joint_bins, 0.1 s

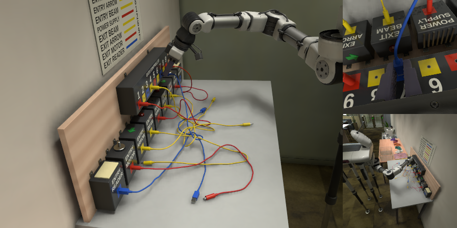R joints 63 102 -80 102 83 -73 42, 838 -95 209, 52 0 -85, 0 100 0, 13. Torso joints 637. Base. Camera 516 1052 643, 24 -85 -47, -97 -23 -8

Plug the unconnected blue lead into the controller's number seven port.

127 127 127 127 126 129 128 1 128 128 128 128
